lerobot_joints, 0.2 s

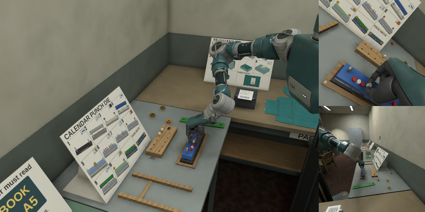R joints 56 58 -100 128 14 -85 114, 402 -188 873, 1 1 -100, 88 -47 0, 0, tips 15 36 124, 16 57 125, 7 45 63, -10 43 56, -22 42 51. Torso joints 792. Base. Camera 676 831 1632, -10 -87 -49, -99 12 0
{"j1.pos": 55.9, "j2.pos": 57.8, "j3.pos": -100.2, "j4.pos": 127.6, "j5.pos": 14.2, "j6.pos": -84.8, "j7.pos": 113.6, "grip.pos": 0, "thumb_x.pos": 15.2, "thumb_y.pos": 35.8, "thumb_z.pos": 123.9, "index_x.pos": 16.3, "index_y.pos": 56.9, "index_z.pos": 125.3, "middle_x.pos": 6.8, "middle_y.pos": 44.7, "middle_z.pos": 62.7, "ring_x.pos": -10.2, "ring_y.pos": 43.3, "ring_z.pos": 55.9, "little_x.pos": -22.1, "little_y.pos": 42.0, "little_z.pos": 51.1, "t1.pos": 792.2, "forward.pos": 0.0, "left.pos": 0.0, "turn_left.pos": 0.0}

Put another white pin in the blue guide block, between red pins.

{"j1.pos": 55.3, "j2.pos": 57.4, "j3.pos": -100.4, "j4.pos": 126.8, "j5.pos": 13.6, "j6.pos": -84.3, "j7.pos": 113.9, "grip.pos": 0, "thumb_x.pos": 16.2, "thumb_y.pos": 46.3, "thumb_z.pos": 120.4, "index_x.pos": 18.0, "index_y.pos": 45.5, "index_z.pos": 121.3, "middle_x.pos": 6.8, "middle_y.pos": 44.7, "middle_z.pos": 62.6, "ring_x.pos": -10.3, "ring_y.pos": 43.5, "ring_z.pos": 55.6, "little_x.pos": -21.4, "little_y.pos": 41.1, "little_z.pos": 51.0, "t1.pos": 792.2, "forward.pos": 0.0, "left.pos": 0.0, "turn_left.pos": 0.0}
